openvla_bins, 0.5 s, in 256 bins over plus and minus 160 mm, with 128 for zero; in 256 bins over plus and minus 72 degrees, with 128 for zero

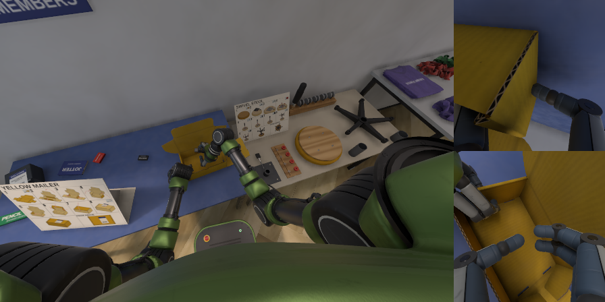R -146 18 890, -57 6 82, 6 -99 11, 13, tips 0 -15 129, 12 14 130, -12 14 130. L -242 111 946, 10 -3 99, -94 33 11, 6, tips 0 10 128, 12 -13 132, -12 -12 131. Base. Camera 903, 0 -49 -87

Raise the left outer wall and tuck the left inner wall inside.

93 131 130 167 96 72 26 128 128 128 128 128 128 128 128 128 128 128 128 128 128 128 0 128 128 128 128 128 128 128 128 128 128 128 128
